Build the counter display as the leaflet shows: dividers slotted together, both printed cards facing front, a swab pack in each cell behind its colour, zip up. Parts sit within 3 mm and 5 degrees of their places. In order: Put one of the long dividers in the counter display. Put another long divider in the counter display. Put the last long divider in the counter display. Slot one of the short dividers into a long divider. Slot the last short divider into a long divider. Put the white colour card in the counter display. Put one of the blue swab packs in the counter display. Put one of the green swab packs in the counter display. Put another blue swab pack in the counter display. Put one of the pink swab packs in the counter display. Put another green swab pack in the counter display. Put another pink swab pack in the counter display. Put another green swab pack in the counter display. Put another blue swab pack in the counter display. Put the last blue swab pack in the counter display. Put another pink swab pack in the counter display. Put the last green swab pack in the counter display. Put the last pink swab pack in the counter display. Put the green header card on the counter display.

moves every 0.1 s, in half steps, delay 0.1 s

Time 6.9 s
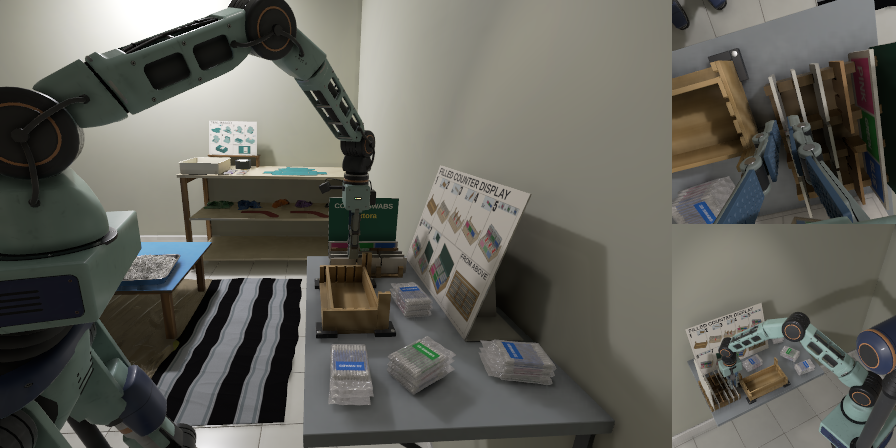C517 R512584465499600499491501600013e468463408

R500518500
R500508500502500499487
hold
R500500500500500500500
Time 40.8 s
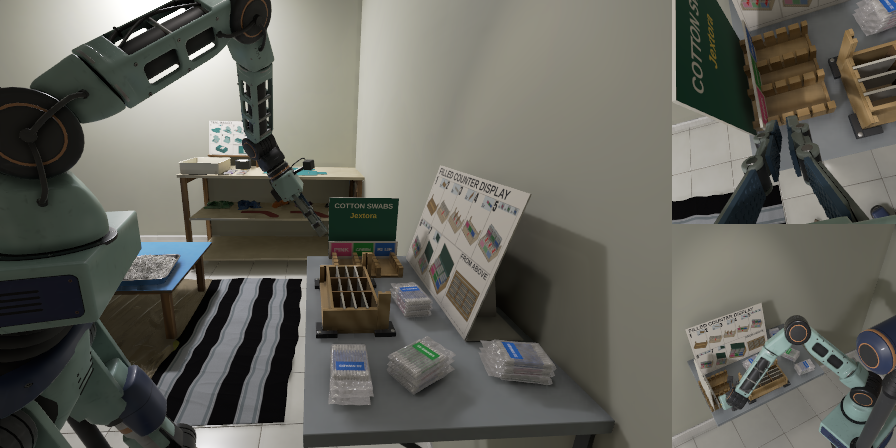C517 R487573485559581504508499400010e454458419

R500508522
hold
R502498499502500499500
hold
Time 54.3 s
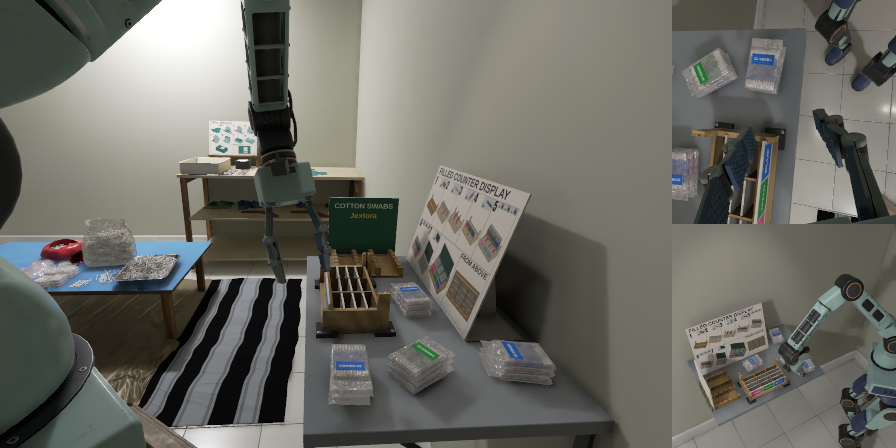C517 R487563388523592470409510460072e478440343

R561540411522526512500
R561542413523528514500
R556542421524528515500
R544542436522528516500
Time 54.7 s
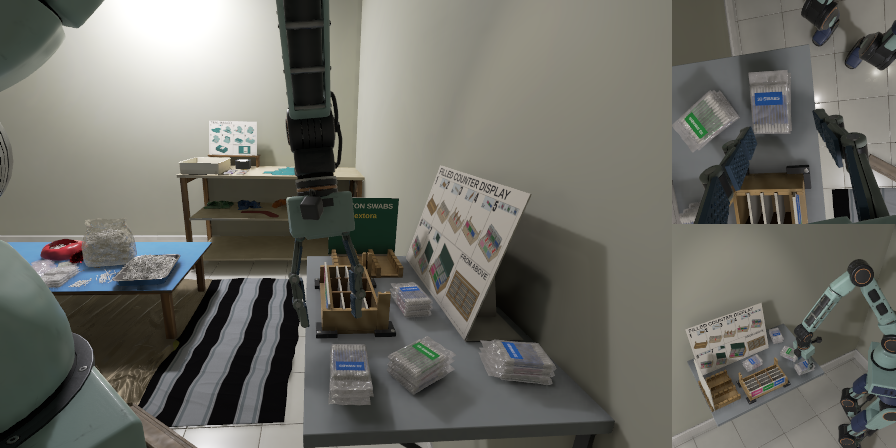C517 R500572368511598483402507480072e485433327

R529534460519526514500
R516520480510516508500
R503506493
hold
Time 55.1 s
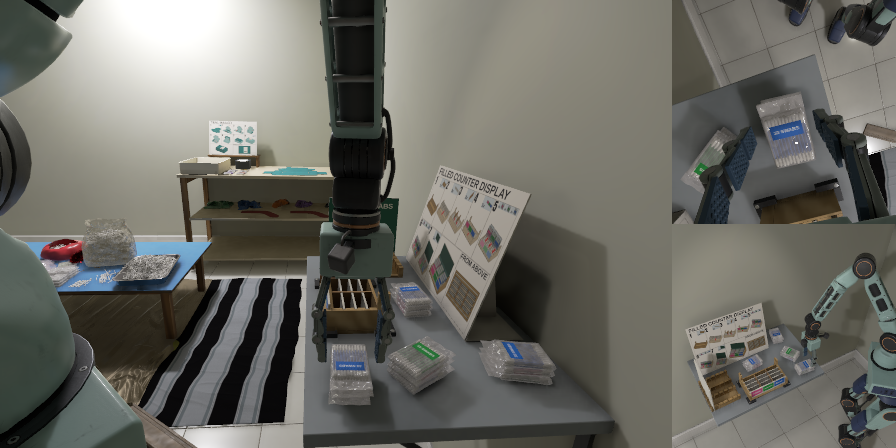C517 R507579358499600496400499498072e493434316

hold
R503522501
R504544502
R502544503
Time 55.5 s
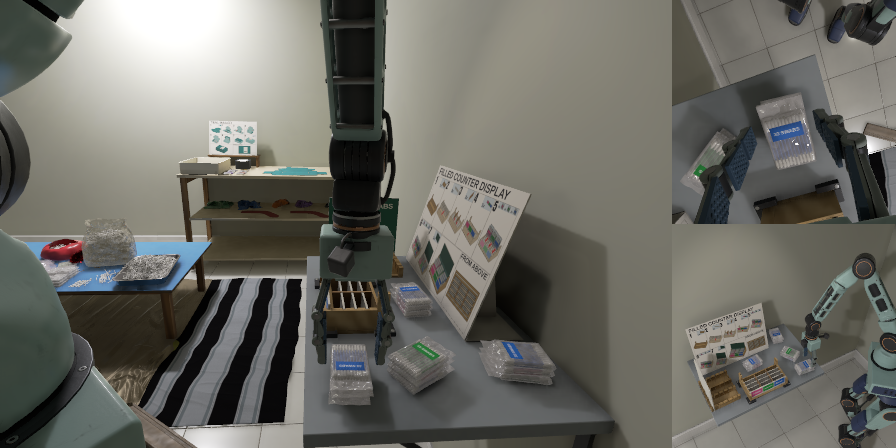C517 R507581358500600496400499498072e494435317

R500530500
R499516498
R500508500500500500482
hold
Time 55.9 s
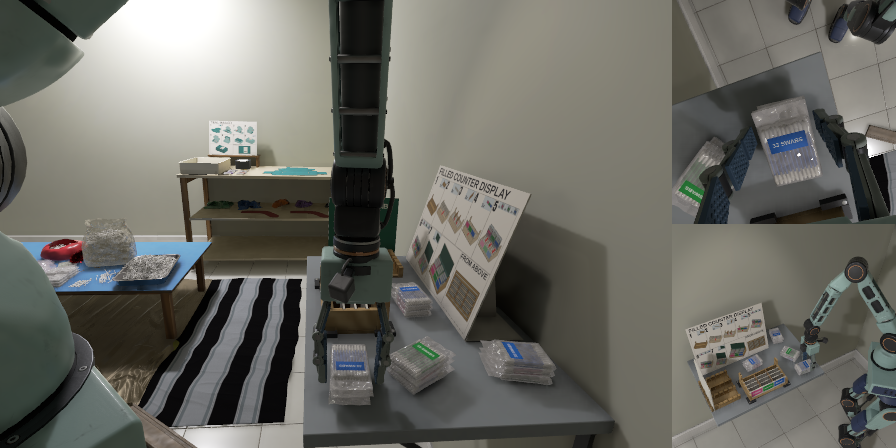C517 R507588358499600496400499498072e497440322

hold
hold
R500496500
R501474502501498497500
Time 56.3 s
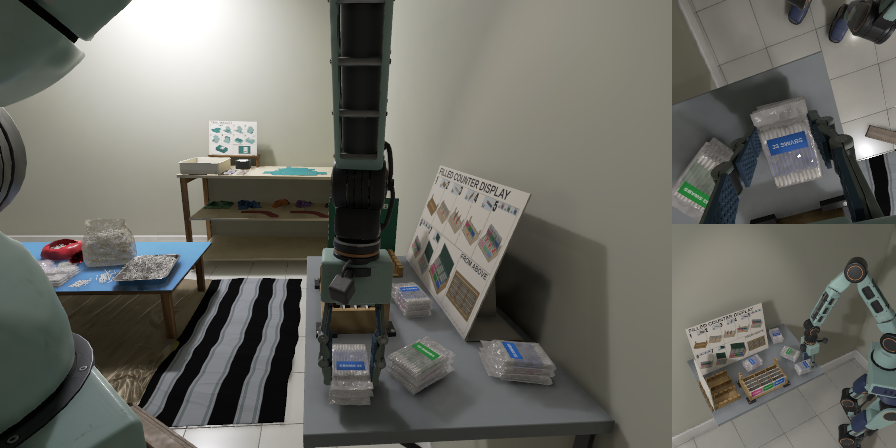C517 R507588358499600496400499498056e497440322

R502448506500494493500e473466472
R501426528499474477500
R505418552499456458500
R504418573494448449500
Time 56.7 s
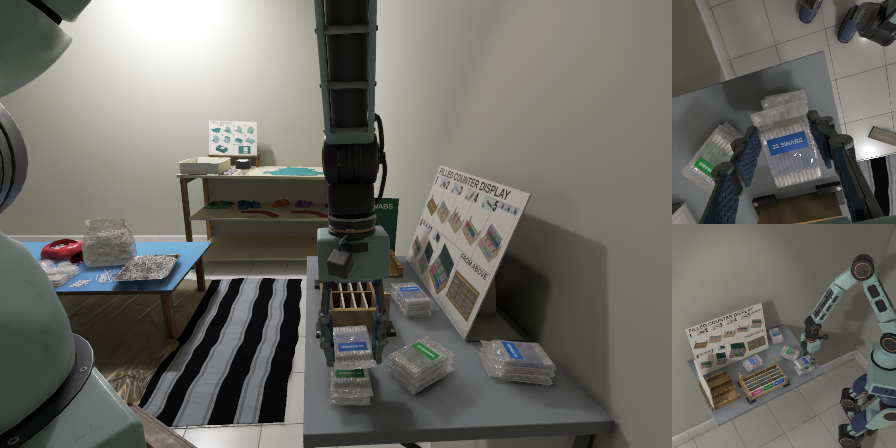C517 R508576362513599496402512484056e482430322

R505420582490446447500
R509430584484448446500
R509442584480450444500
R508454583475454442500
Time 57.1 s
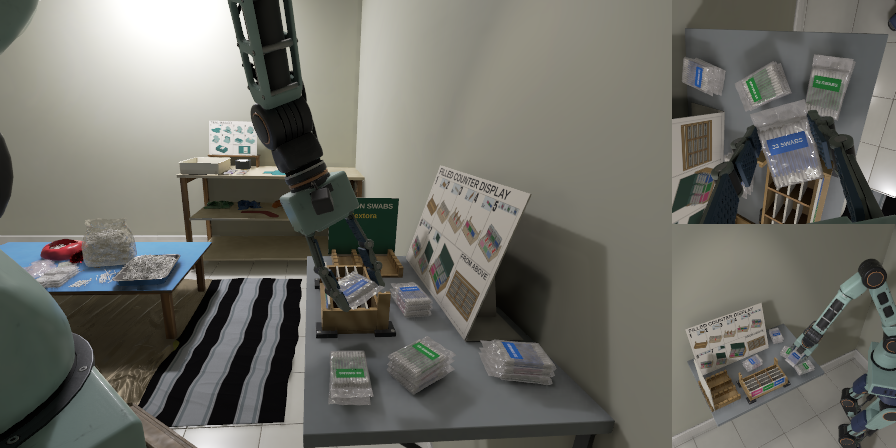C517 R510561377546589499423540450056e469427328

R508466578470458443500
R508480571467460441500
R506494565464464440500
R506508558459470441500e468596606
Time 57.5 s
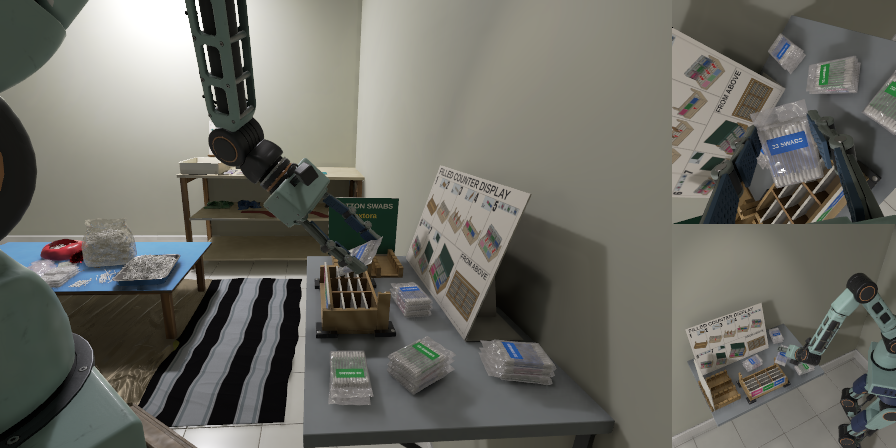C517 R512553394578562503465548420056e462435346

R505522549457474440500
R506538539454480439500
R505548530454486439500
R504552517459490448500
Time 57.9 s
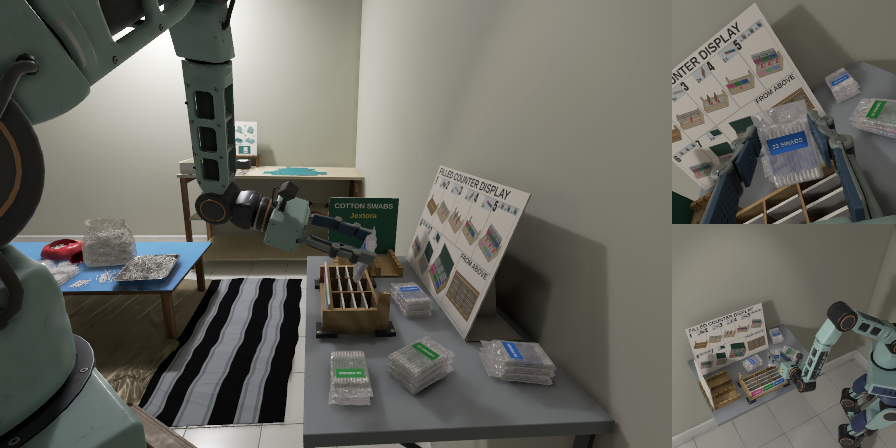C517 R514558406598519506502521402056e451467373

R502548506467494460500
R502532499480498477500
hold
hold
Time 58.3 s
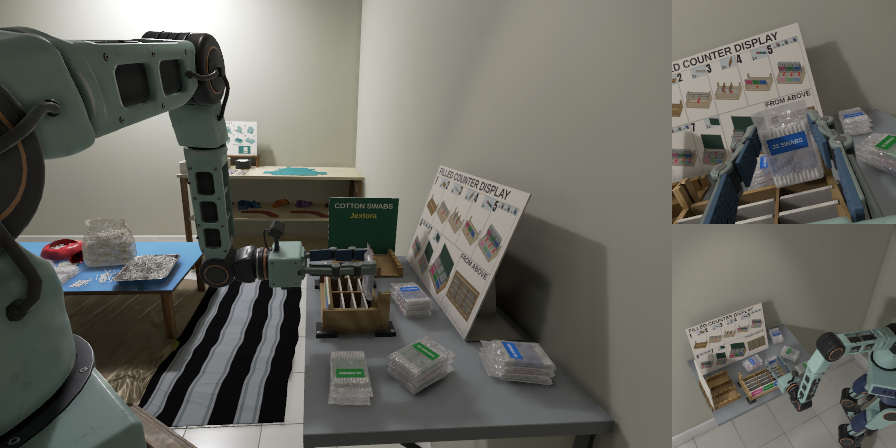C517 R514566408600496508508499400056e446484379

hold
hold
hold
R504516500
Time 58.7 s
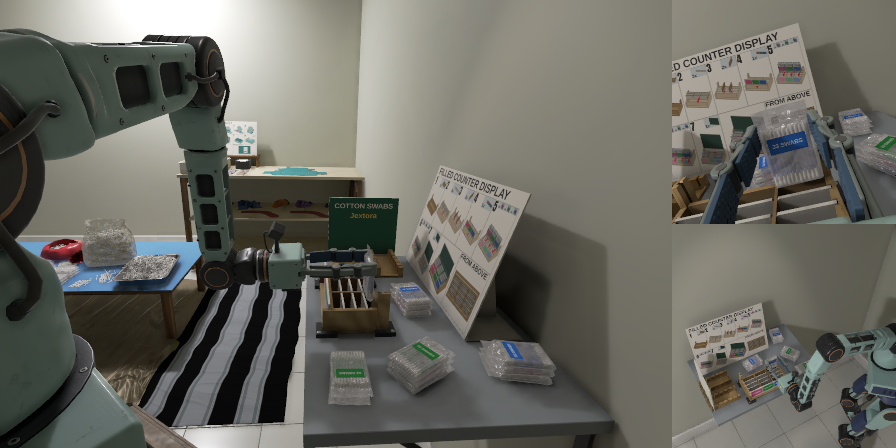C517 R514566408600497508508499400056e446483379

R509532499
R507546500
R503550501e510546508
R500548500501500502500
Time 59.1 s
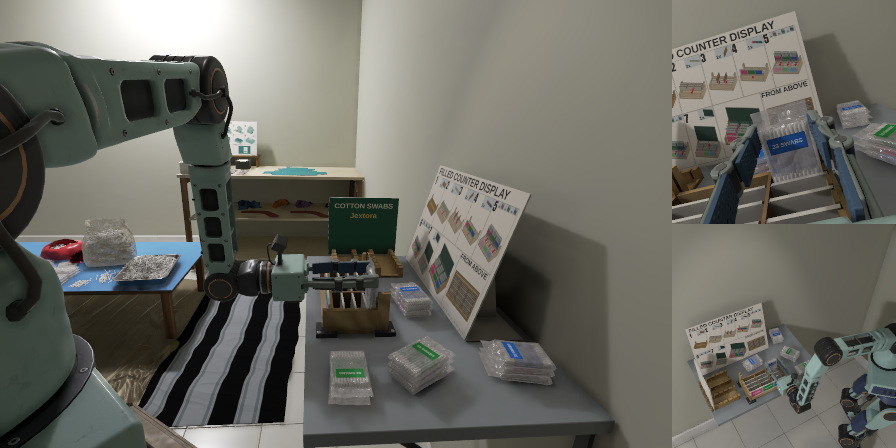C517 R516575408600497508508499400056e447492381

R500540500
R498522501
hold
R500500500
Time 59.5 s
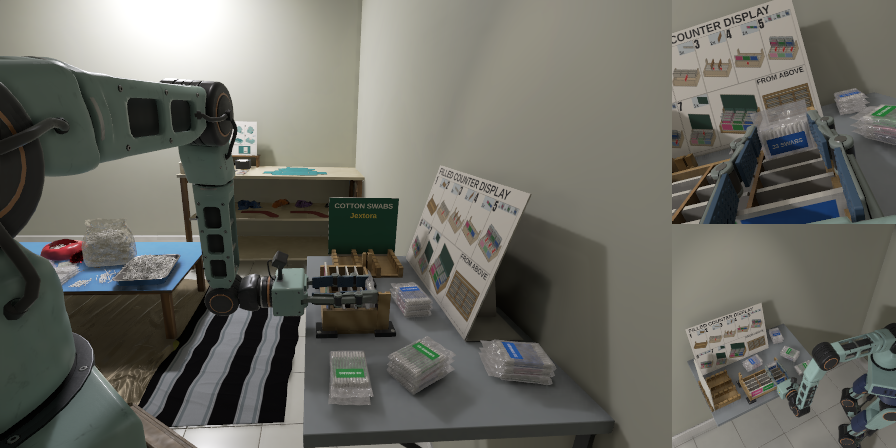C517 R516581408600497507507500400056e448497381

hold
R500500500500500500506
hold
hold
hold
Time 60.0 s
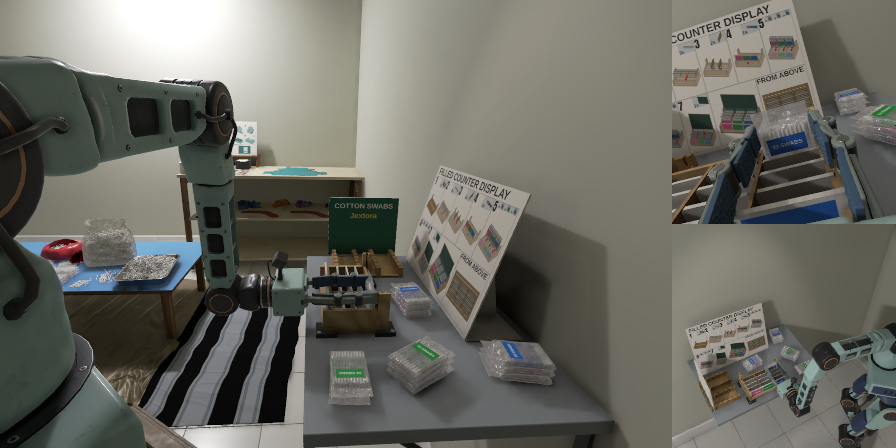C517 R516581408600497507507500400063e448497381

R497498499
R480484499
R463464495498500504500
R466440491488504522500
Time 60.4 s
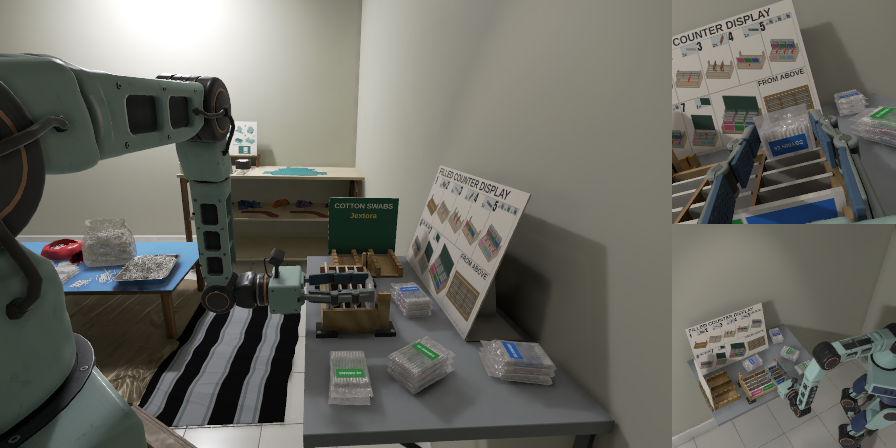C517 R513578408600498508508499400062e447496381

R486426485478506540510
R520432475470506557500
R547448465465504568500
R566466458466500572500
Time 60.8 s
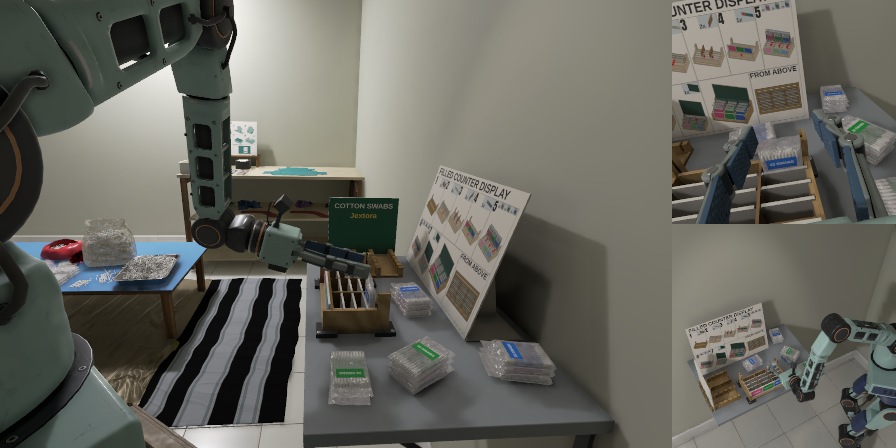C517 R514563402592539501508482402072e458456366

R572484453468496573500e606390377
R570500453472492571500
R565510453475490568500
R562522453478488566500
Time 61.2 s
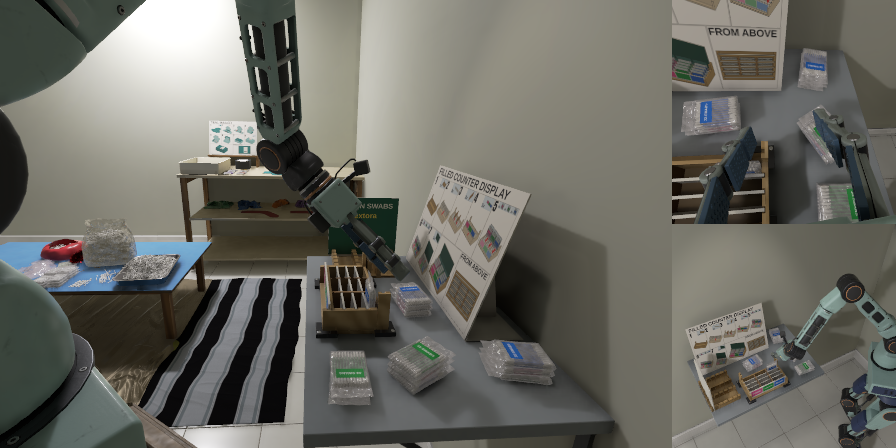C517 R528562391559580491526471408072e478439341

R563534450481486567500
R560544445483484570500e635554422
R554554444487482575500
R543556449493484574500
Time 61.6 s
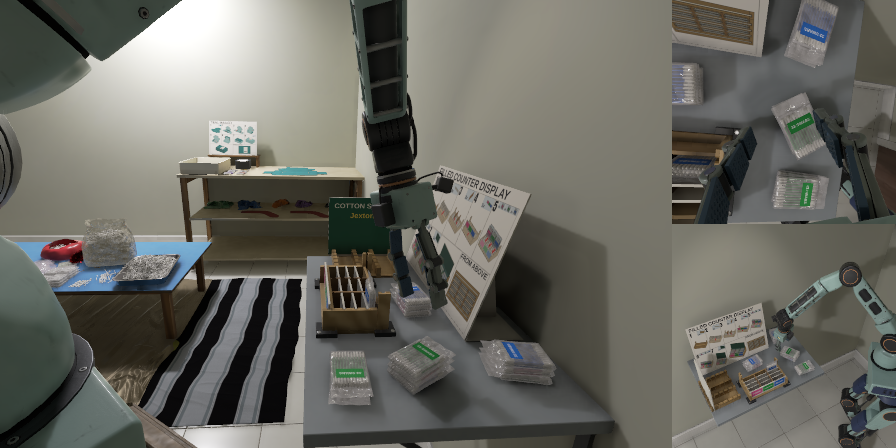C517 R538570381519597486547478415072e498444329

R524550463496486564500
R509534477499488546500
R502514492499494520500
hold
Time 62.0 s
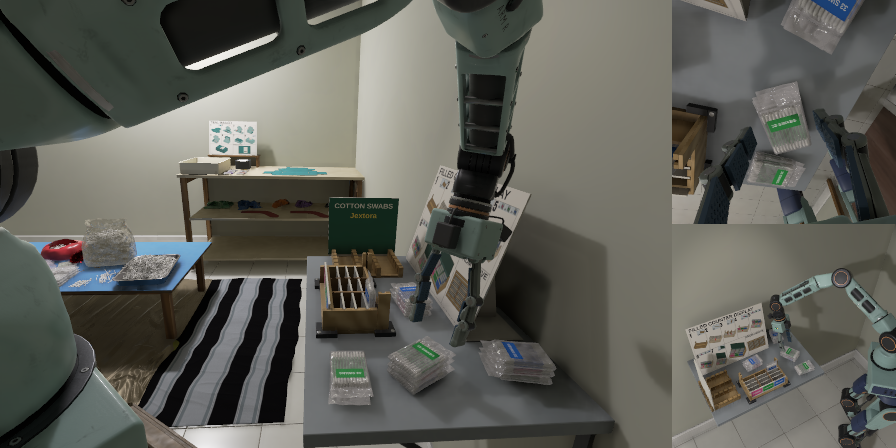C517 R543578374479596485560500420072e519466319

hold
hold
R497524499
R491544501
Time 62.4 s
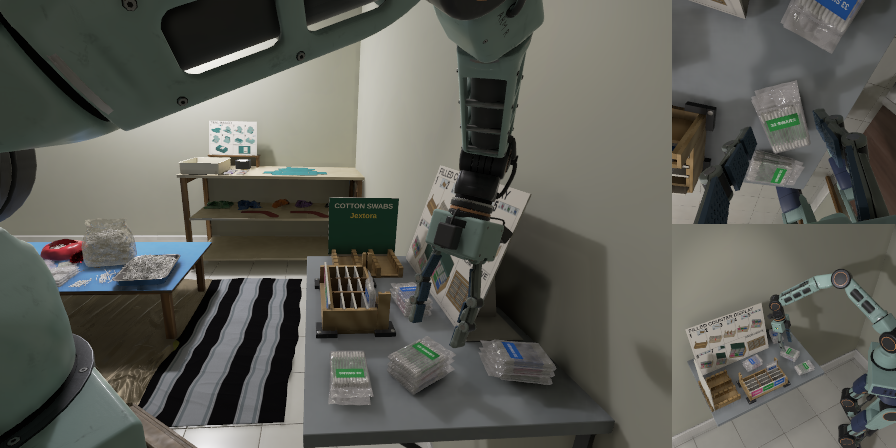C517 R543580374479596484560500420072e520468320

R493546500
R497532499
R500518500
R500510500500500500482
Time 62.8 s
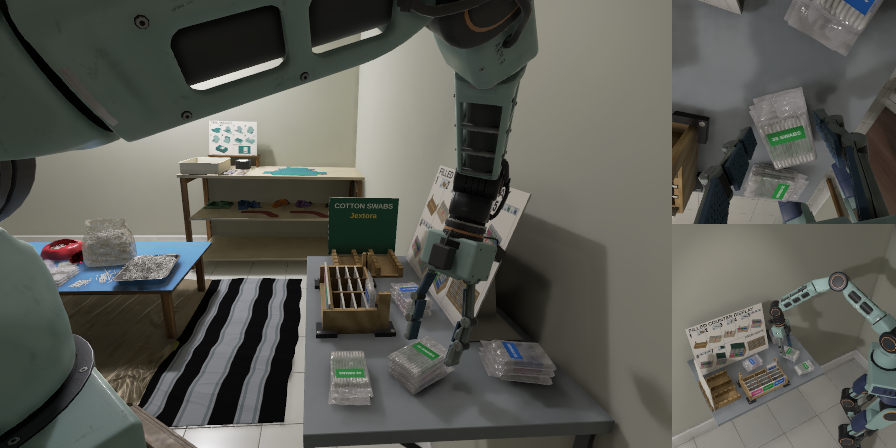C517 R542588374479596484560500420072e521472321

R500504500
hold
hold
hold
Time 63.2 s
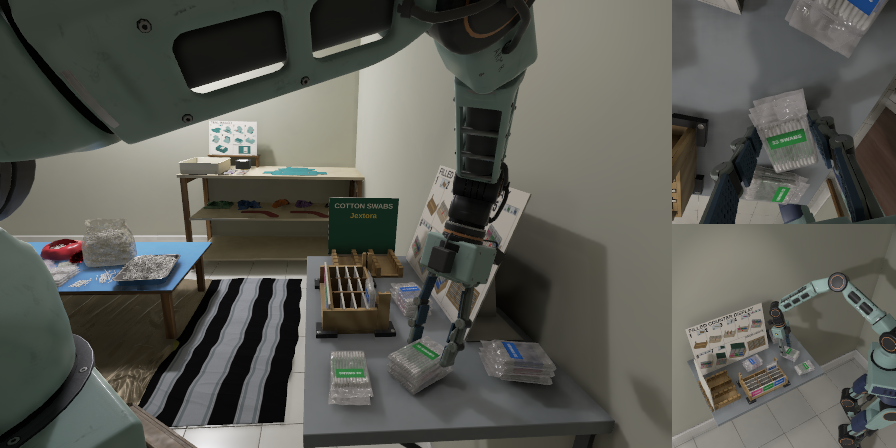C517 R542588374479596484560500420056e521472321

hold
R500496500
R500476500502500499500
R498452501502500496500
R494426513502504484500
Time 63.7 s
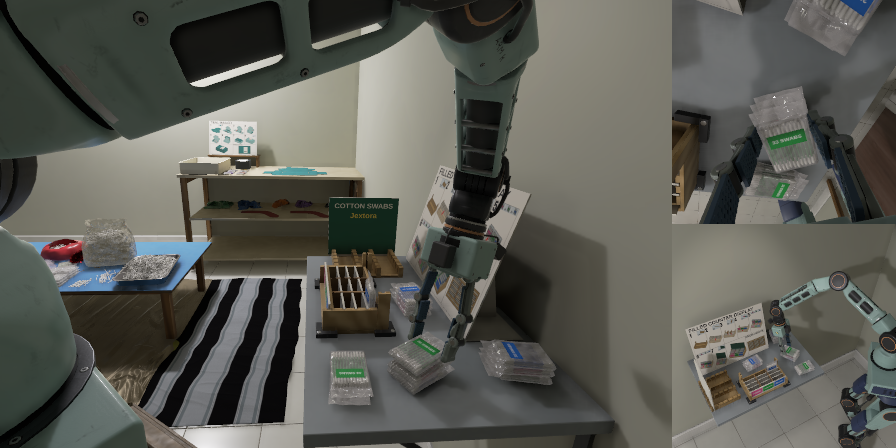C517 R542583374480597485560499420056e520468320

R488410529500508471500
R476406548502510463500
R471414562505512459500
R467424574507514455500
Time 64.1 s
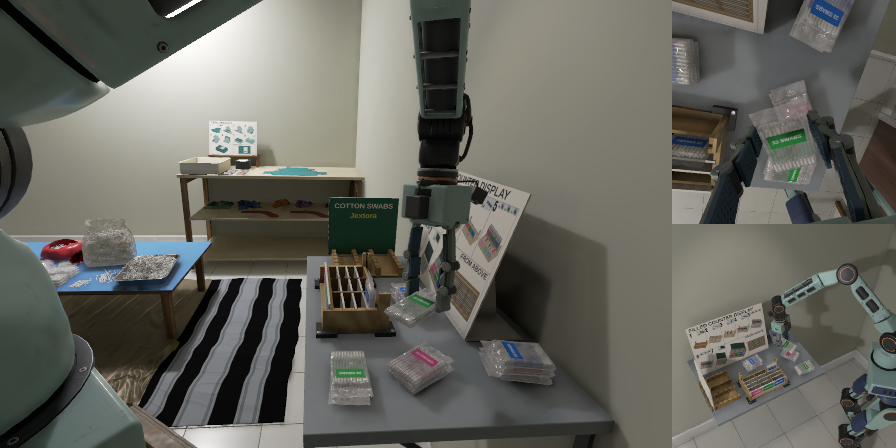C517 R538565382502599486553488416056e509453322

R462434582510514453500
R459440588512512449500
R454448591513514446500
R453460592517516441500e411496572
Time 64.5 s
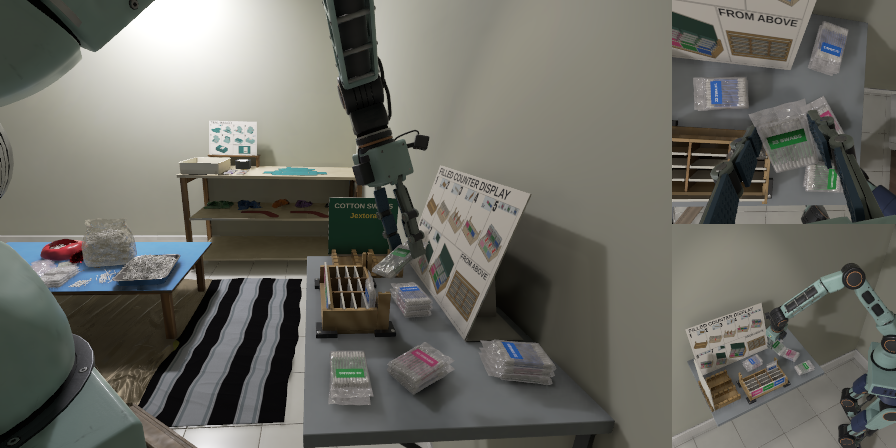C517 R530550403542591492535476409056e484439337

R451470594524514437500e411514579
R452484584527512435500e410532586
R454500573530510436500
R460520559532508434500
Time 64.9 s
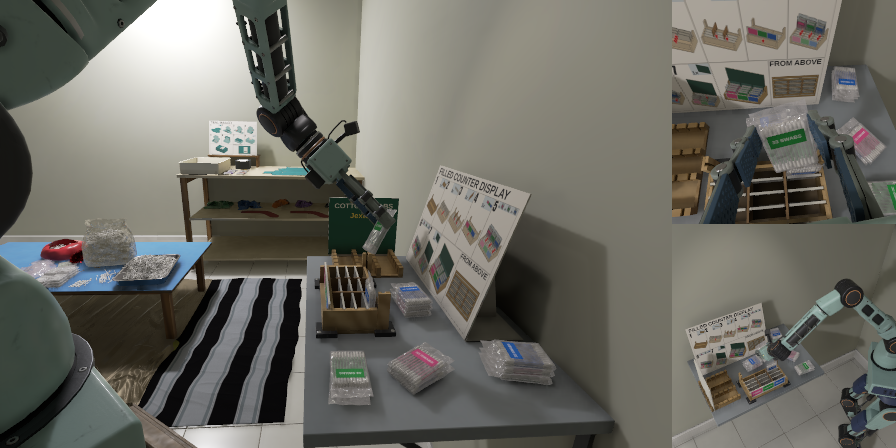C517 R521546420575566499516479404056e470442350

R463540543531506437500
R471564518526502452500
R481580496518498469500
R491574487509498485500
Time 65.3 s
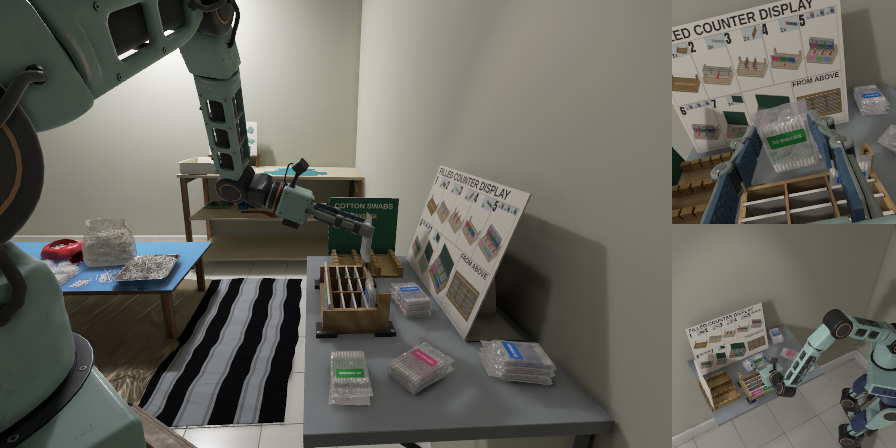C517 R513558427596528506508495400056e452466373

R498554489
R500528496
R501508497498500501500
hold
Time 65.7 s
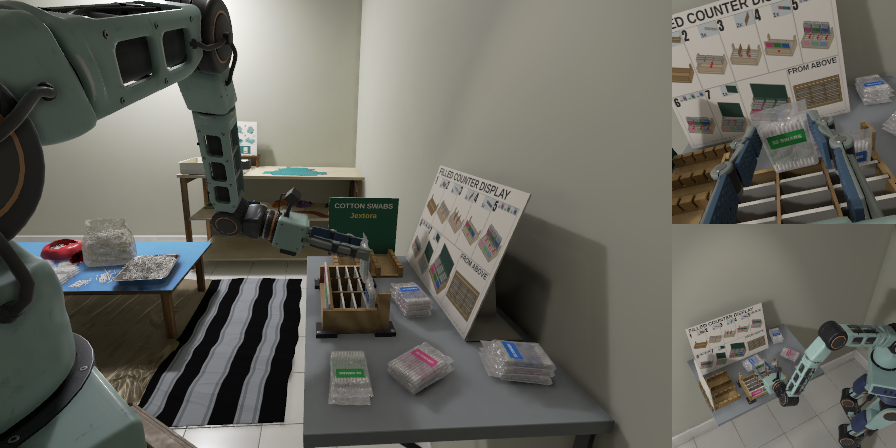C517 R513565426596526507508497400056e451472375

hold
R504516500e509512503
R506534498501502502500e511528510
R503548498e506538513
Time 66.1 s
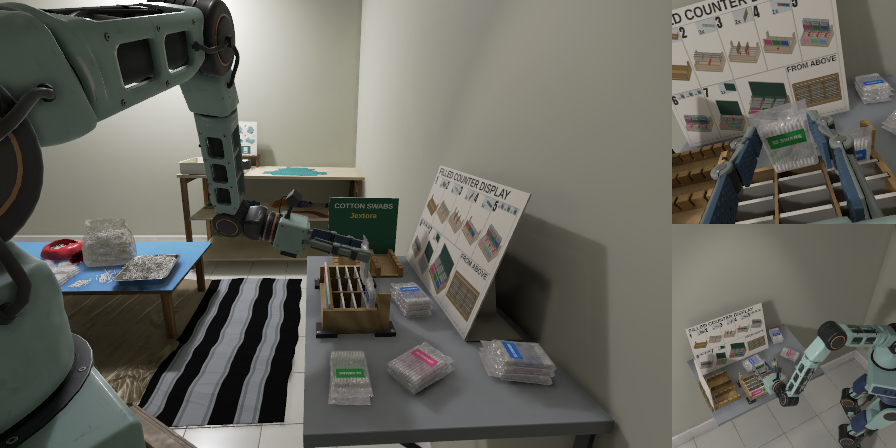C517 R514569426596527506507496400056e452475376

R499550498
R499548498
R502542499
R502524499
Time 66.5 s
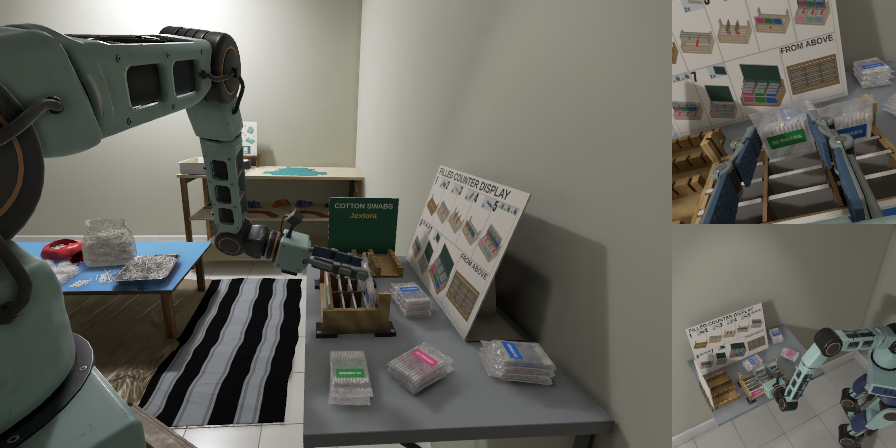C517 R514579425596527506507496400056e452484379

R500506500
hold
hold
R500500500500500500503
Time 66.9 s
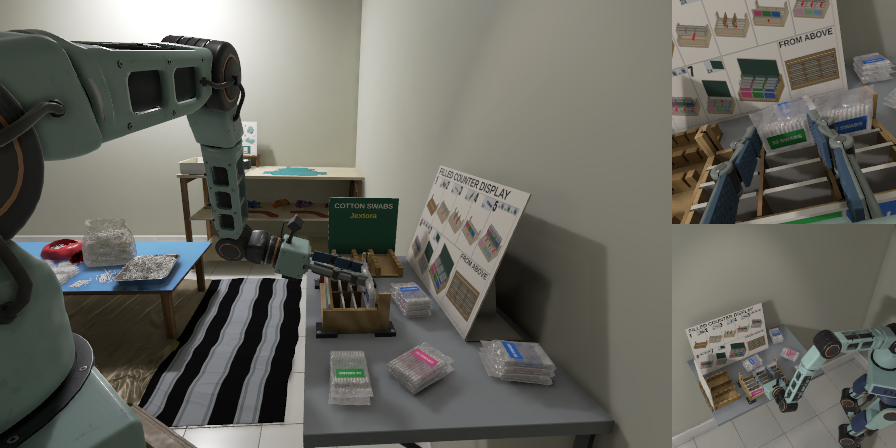C517 R514580425596527506507497400056e452484379

hold
hold
R500494500
R496486498
